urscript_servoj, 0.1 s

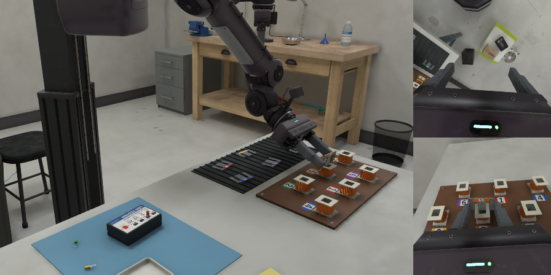R joints 82 23 -129 76 -50 -59 3, 638 -276 847, 72 -50 -49, -57 -82 1, 47. L joints 117 31 -116 103 -73 20 160, 477 131 1034, 0 0 -100, 0 100 0, 110. Torso joints 770. Camera 476 -1151 1221, -12 93 -36, 99 13 1
servoj([1.4311, 0.3976, -2.2559, 1.3313, -0.8793, -1.0336, 0.0593]) # right
rq_move(147) # right
servoj([2.0481, 0.5383, -2.0305, 1.8063, -1.2789, 0.3443, 2.7952]) # left
rq_move(0) # left
set_torso([0.770])

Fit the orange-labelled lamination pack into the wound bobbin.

servoj([1.4171, 0.3991, -2.2481, 1.3224, -0.8631, -1.0407, 0.0417]) # right
rq_move(161) # right
servoj([2.0460, 0.5370, -2.0315, 1.8042, -1.2776, 0.3432, 2.7946]) # left
set_torso([0.771])
